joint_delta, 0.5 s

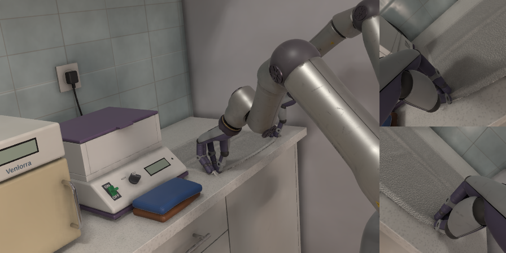R joints 34 15 103 25 16 -58, 445 -539 899, 9 -2 -100, 99 -10 10, 0, tips 16 41 137, 23 57 139, 5 56 139, -12 53 134. L joints -44 54 96 -87 29 98, 542 -203 899, 8 -3 -100, -95 31 -8, 0, tips 16 -40 137, 23 -57 139, 5 -57 139, -12 -55 133. Camera 104 892 1368, 40 -87 -27, -91 -39 -10

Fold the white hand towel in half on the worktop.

R493490491467522538501t504533486i498480491m500491494r500500500 L496491498503505493501t504467485i498521491m500511493r500502500
